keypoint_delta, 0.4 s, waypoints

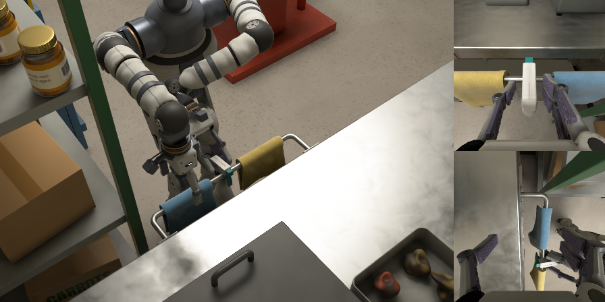R -133 1011 759, 0 100 0, -60 0 80, 110. L -58 1124 924, 48 59 -64, -80 0 -60, 50. Camera 2027, -2 76 65, 100 3 0

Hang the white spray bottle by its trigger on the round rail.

R500500500 L500477501497501498504500503
